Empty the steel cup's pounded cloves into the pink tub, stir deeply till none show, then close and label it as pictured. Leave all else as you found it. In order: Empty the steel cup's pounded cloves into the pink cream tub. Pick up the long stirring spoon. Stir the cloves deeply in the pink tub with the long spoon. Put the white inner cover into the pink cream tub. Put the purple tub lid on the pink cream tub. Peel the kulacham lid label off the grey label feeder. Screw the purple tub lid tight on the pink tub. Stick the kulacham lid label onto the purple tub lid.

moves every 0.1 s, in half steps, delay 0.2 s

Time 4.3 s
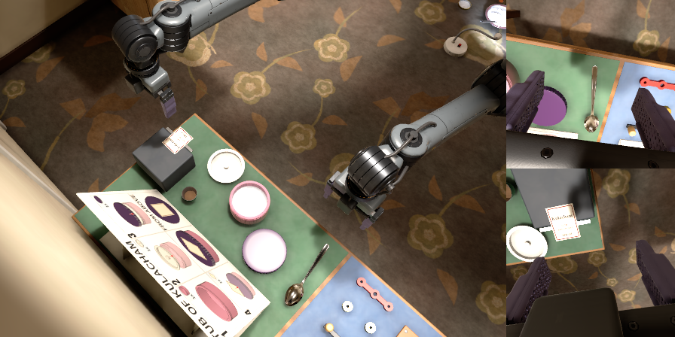C566 R447718394500600500428500569094e519671448 L557726329500600500572500431094e632680380

hold
B505499500
B517495500
B532490500
B543487500
B548486499
B544487499
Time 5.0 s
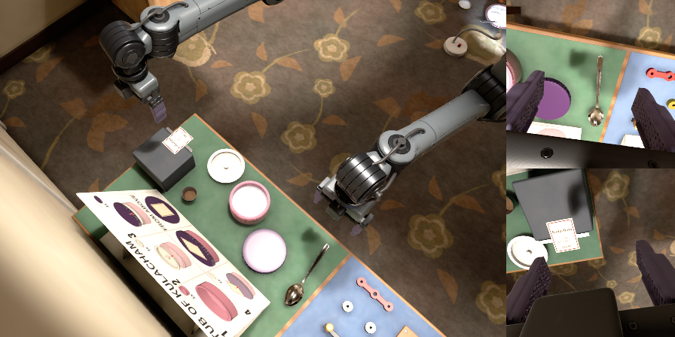C566 R439718389500600500428500569094e512671445 L549726325500600500572500431094e625680376

B534490500
B519494500
hold
hold
hold
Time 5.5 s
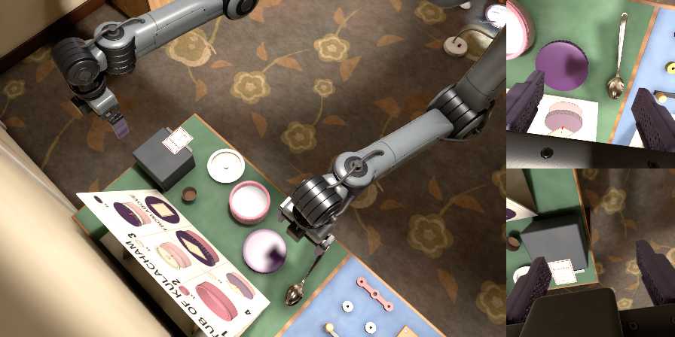C566 R421717380500600500428500570094e494671434 L531726315500600500572500431094e606680366

hold
hold
hold
hold
R516510493498502501466 L513522495494496506460
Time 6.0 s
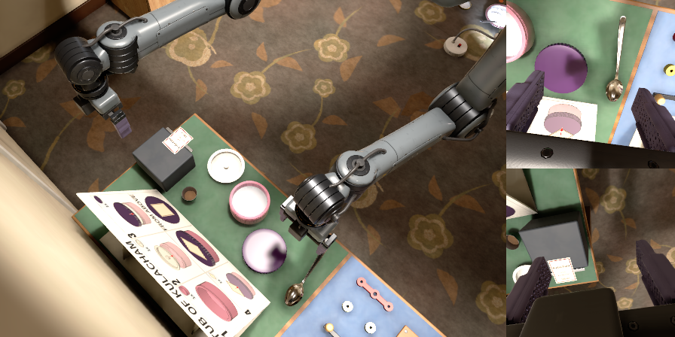C566 R422718380500600500428500570094e494671435 L532726316500600500572500431094e607680366

R536522483496506505500 L526546489487490510460
R570540473495510508500 L550574487480484514460
R590552463492512510500 L556588481476480519500
R599558460490512511500 L551578484481482518500
R600558457491514512500 L535556489485488514460
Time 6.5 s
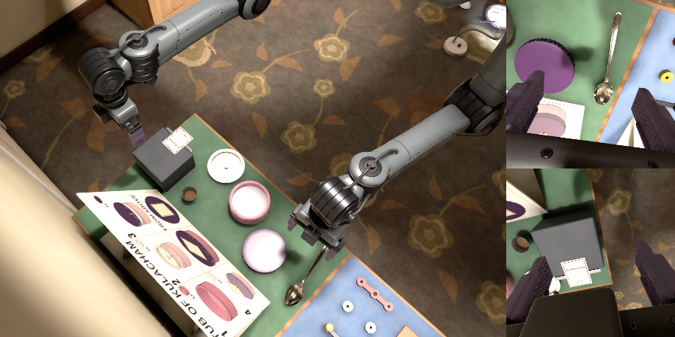C566 R433724376496600497432499573084e500674437 L539738313492599489578499437090e616681369

R596556457491514512500 L516530493491494508472
R596556457490514511500
R598556458492514510500
R593554461492514510500
R572542469493510509500
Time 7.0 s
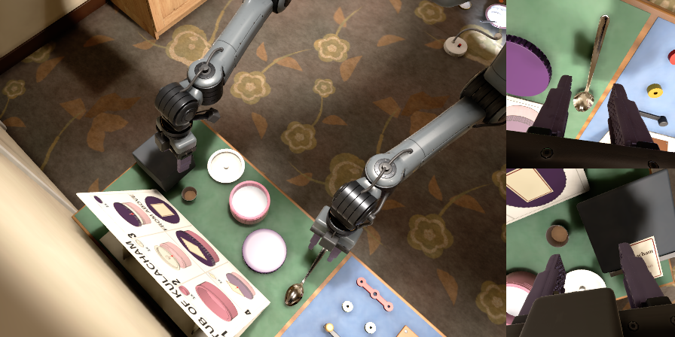C566 R460740364484598490443499582060e514679446 L546748311485597479583500444040e625680376

R548526479494506506500
R522512489
R506504499500500500500
hold
hold
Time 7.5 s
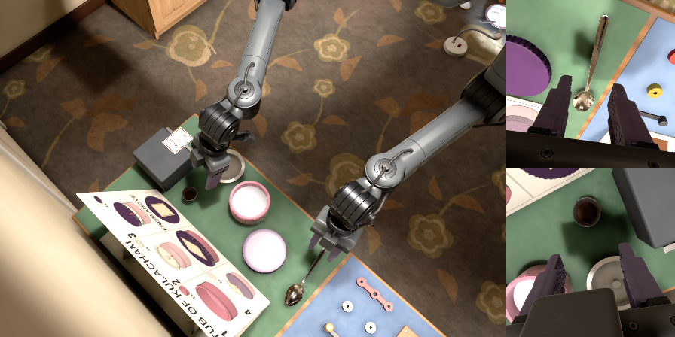C566 R474748358478597487449500586060e518680447 L546748311485597479583500444040e625680375

R500504500 L500504500
R500518500e502516499 L500518500e502516499
R500530500e500532500 L500530500e502532499
R500530500e499536503 L500530500e502536499
R500520500e500524500 L500520500e501524502
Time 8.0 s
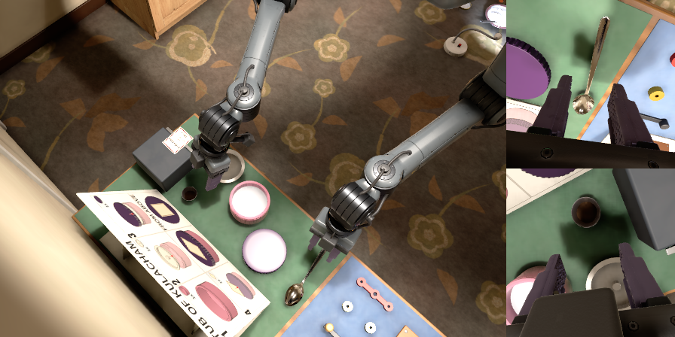C566 R474751358478597487448500586060e518681447 L546751311485597479583500444040e625681375

L500508500e500508500
hold
hold
hold
hold
